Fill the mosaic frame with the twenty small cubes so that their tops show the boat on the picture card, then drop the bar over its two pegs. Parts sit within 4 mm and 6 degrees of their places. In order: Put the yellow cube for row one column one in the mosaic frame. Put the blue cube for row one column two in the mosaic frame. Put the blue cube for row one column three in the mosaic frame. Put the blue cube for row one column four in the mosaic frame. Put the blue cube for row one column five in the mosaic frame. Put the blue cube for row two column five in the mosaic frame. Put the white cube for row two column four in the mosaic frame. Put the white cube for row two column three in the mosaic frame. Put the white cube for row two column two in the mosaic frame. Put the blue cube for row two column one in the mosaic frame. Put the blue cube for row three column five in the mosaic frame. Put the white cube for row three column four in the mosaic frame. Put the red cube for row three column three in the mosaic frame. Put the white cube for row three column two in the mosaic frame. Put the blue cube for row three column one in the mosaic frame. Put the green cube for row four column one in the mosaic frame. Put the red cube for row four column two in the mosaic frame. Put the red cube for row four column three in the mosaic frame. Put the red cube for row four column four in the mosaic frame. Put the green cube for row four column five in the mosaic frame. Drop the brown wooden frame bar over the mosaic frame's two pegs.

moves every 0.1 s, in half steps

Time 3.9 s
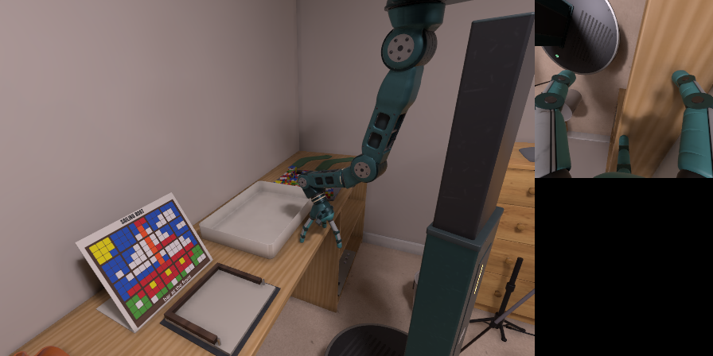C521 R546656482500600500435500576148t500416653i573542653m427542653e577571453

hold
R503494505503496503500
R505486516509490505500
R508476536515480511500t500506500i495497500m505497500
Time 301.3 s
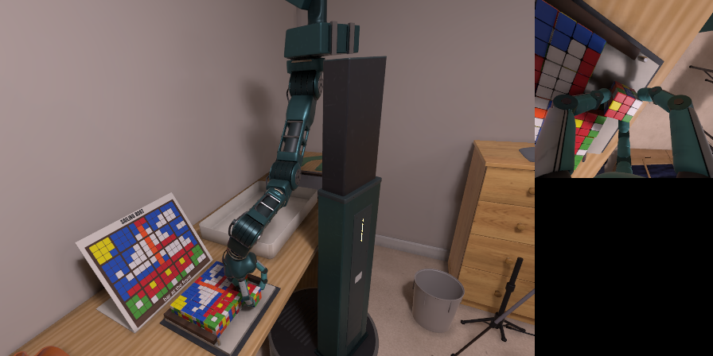C521 R479647405521598501585482451048t500469652i528516652m471517652e510575453

R500470500t500498500i501501500m498501500
R505446497t500497500i502501500
R527456488t500498500
R551482476t500498500i502501500
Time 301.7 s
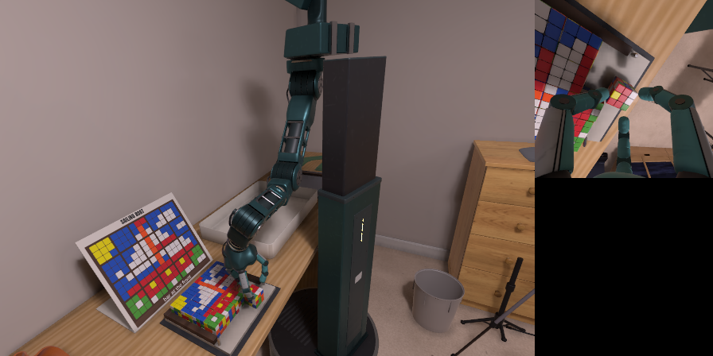C521 R481639403521598501585482451053t500466652i529517652m469518652e512576454

R563496467
R563500467t500499500
R547508477i501501500
R530514486t500499500
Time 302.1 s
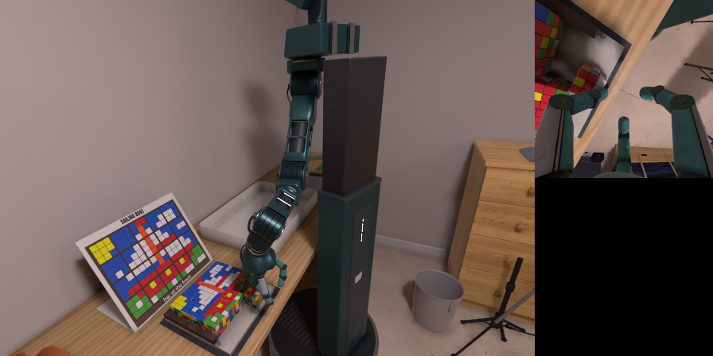C521 R493639397521598502585483451055t500465652i531518652m469518652e517575450

R515522492
R503528499500500500500
R485520508
R470506514
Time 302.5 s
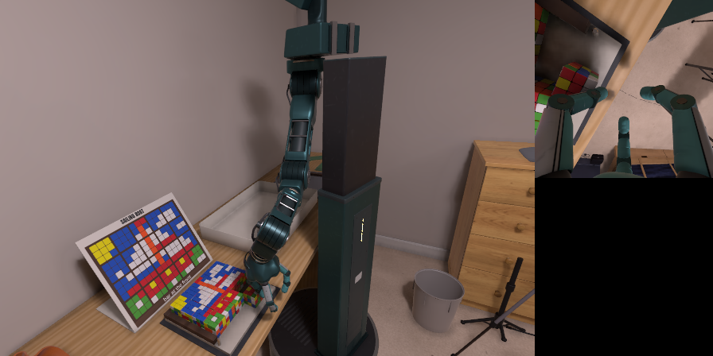C521 R494644397521598502585483451055t500464652i531518652m469518652e517574449

R465500516
R467500517
R474500515
R482500511
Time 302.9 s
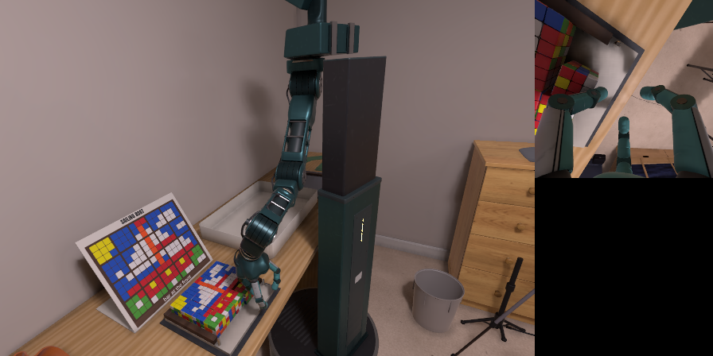C521 R488644400521598502585483451055t500464652i531518652m469518652e514575451

R488500505
hold
hold
hold
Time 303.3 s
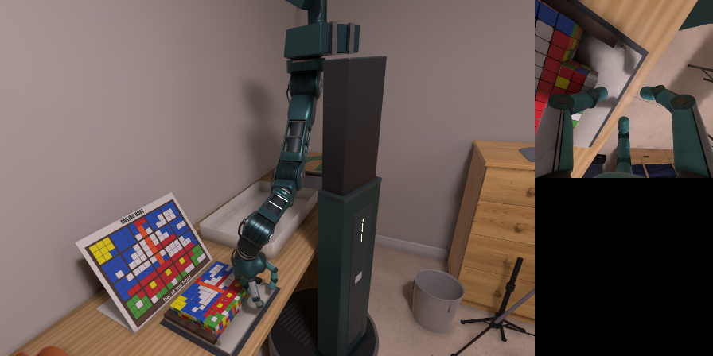C521 R486644401521598502585483451055t500464652i531518652m469518652e514575451

R502476501
R501454504
R489448528499502504500
R474452557500504508500
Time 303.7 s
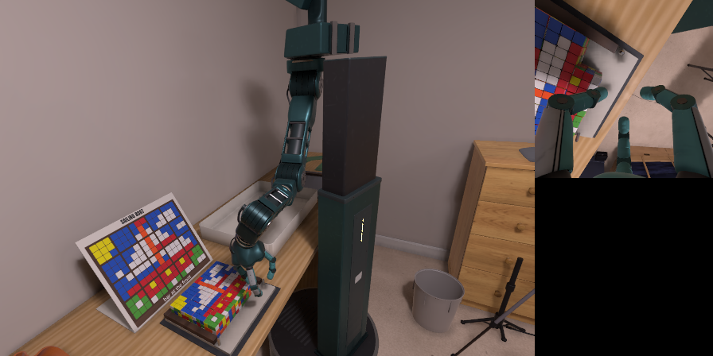C521 R484635405519598501585484450055t500464652i531518652m469518652e514577455

R462462587498506512500
R459474611497508516500
R461486624498510518500
R467490626501510517500
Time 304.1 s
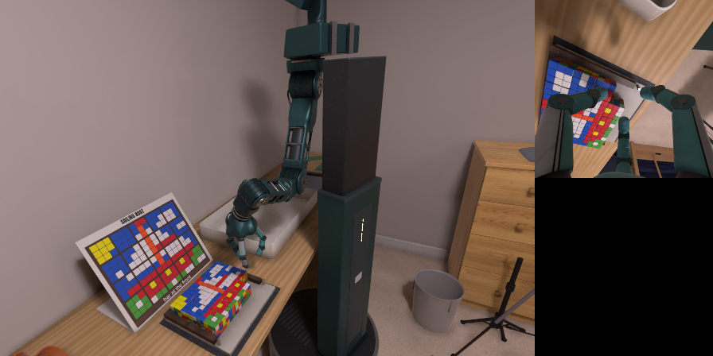C521 R475630428507600498583493445055t500464652i531518652m469518652e518588472

R472482628503512516500
R477470627503512516500
R479464627504514514500
R481464628503518509500
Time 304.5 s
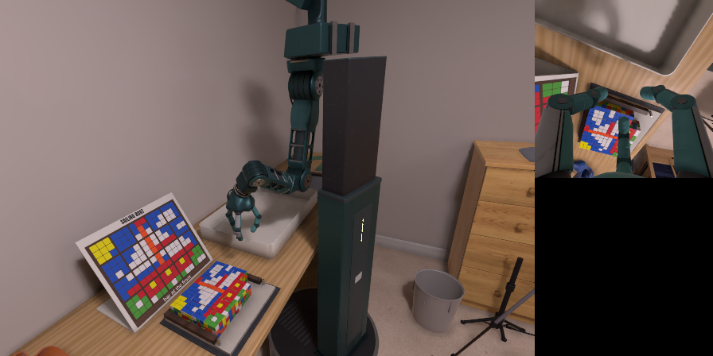C521 R470623456496600499577503437055t500464652i531518652m469518652e524593489

R481462628502520507500
R479460627501520504500
R477460627499522502500
R477460627496524501500
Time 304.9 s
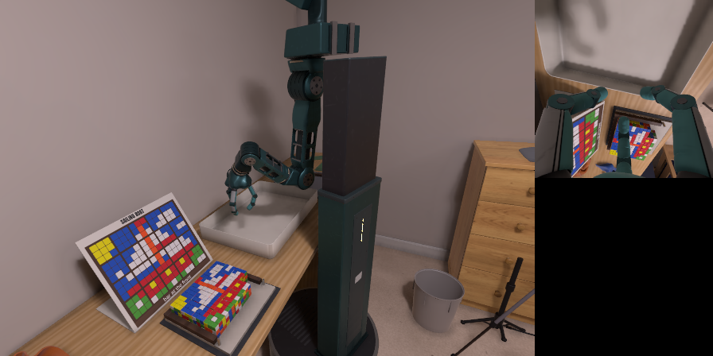C521 R466614484493600498566503425055t500464652i531518652m469518652e528595498

R478460629496524501500
R480460630496522501500
R484462629496520501500
R489462629497518503500
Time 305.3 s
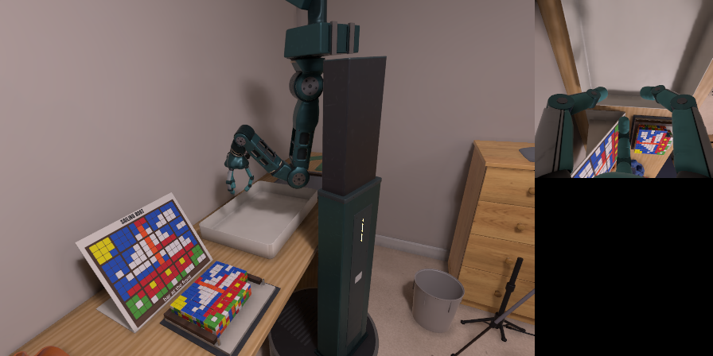C521 R462606511492600494553499415055t500464652i531518652m469518652e524595502

R496462631499516504500
R505462630501516504500
R516462629505516504500
R525464627508514502500
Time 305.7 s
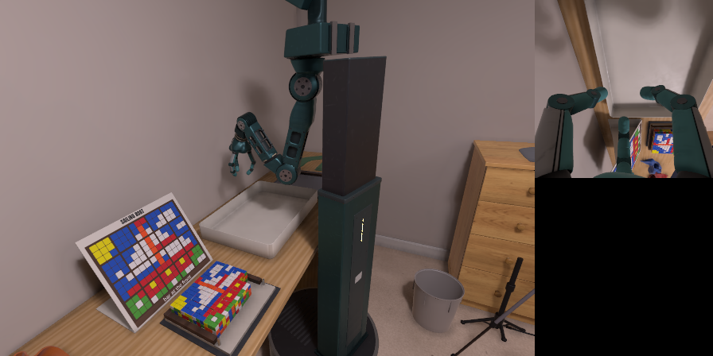C521 R465598539489599496543501410055t500464652i531518652m469518652e517593509

R534464624510514503500
R543462623512516502500
R551462619513518498500
R556462614514518496500
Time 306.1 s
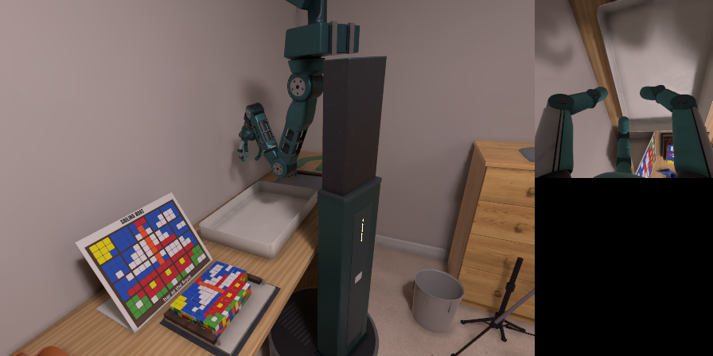C521 R475590565489599505532508406055t500464652i531518652m469518652e513590521

R561462612512522495500
R567462607510526495500
R571462606510532495500
R571462606508538496500
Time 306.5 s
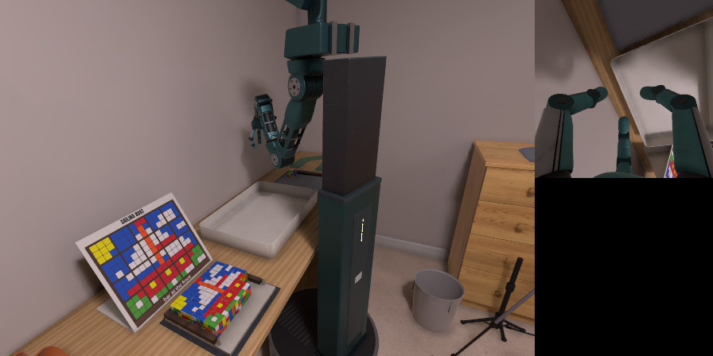C521 R490581589494599513511514402055t500464652i531518652m469518652e513586536

R571462606502546501500
R571462606501552504500
R571464608500560508500
R567464607496568511500
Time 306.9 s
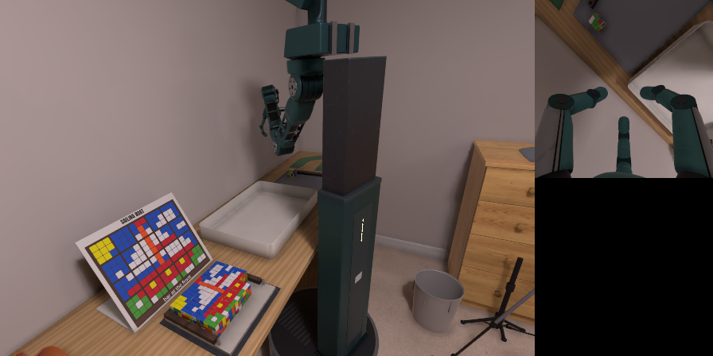C521 R506573612495599514470512405055t500464652i531518652m469518652e515576553

R563466606495572515500
R559470605494574519500
R556478602494576519500
R553488597492574518500
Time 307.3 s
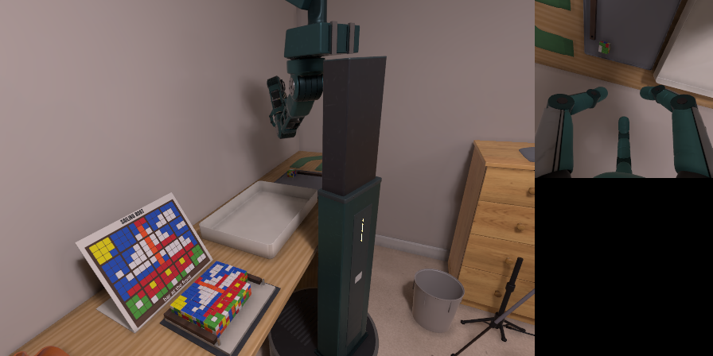C521 R519568635489599512424499435056t500464652i531518652m469518652e520561570

R548496593493574517500
R546502588493572515500
R539504575494562513500
R531502560494552511500
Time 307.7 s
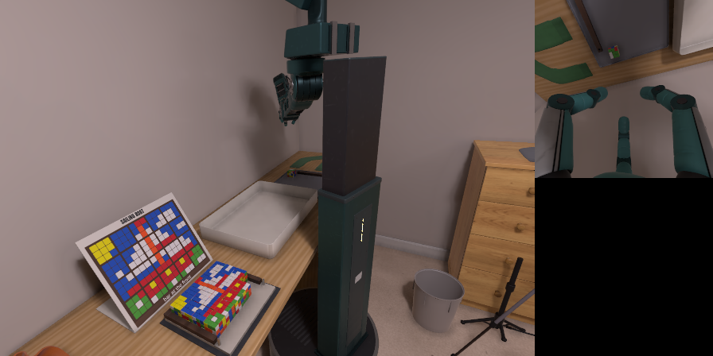C521 R529568652484598512403487479056t500464652i531518652m469518652e526542582

R524502550495542509500
R520502538496532505500
R514500523497522503500
R507500511497512501500
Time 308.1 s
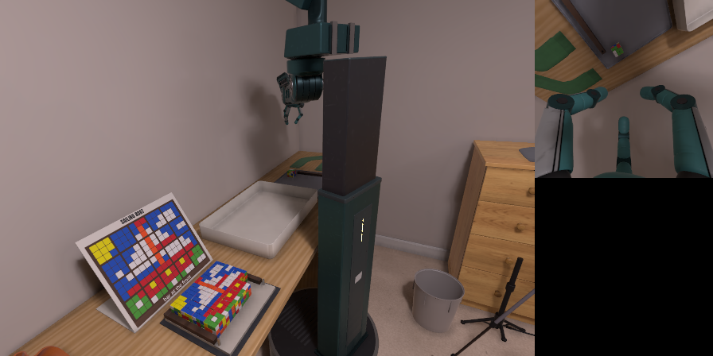C521 R533568659483598512402482501056t500464652i531518652m469518652e529524588

hold
hold
R499500502
hold
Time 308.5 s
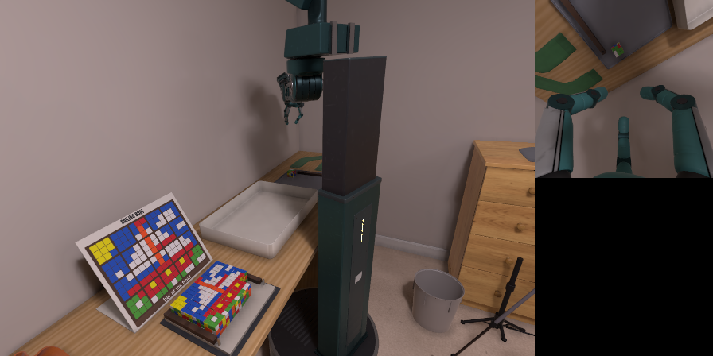C521 R533568660483598512402483502056t500464652i531518652m469518652e530521588

hold
R500502500
R501508498
R501516498e500520500
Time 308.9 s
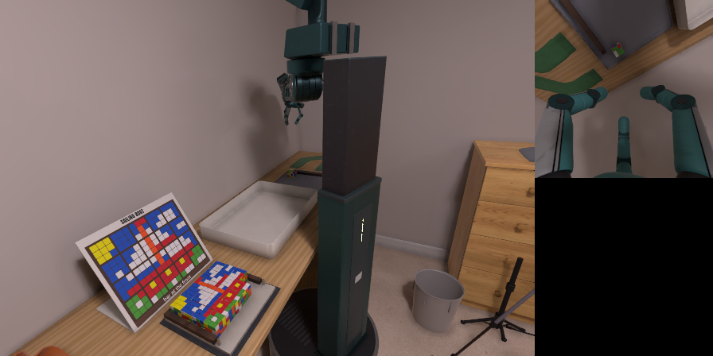C521 R533569659483598512402483502056t500464652i531518652m469518652e530522588

R500524500e500528500
R500532500e500534500
R499536502e500538500
R500544500e500544500
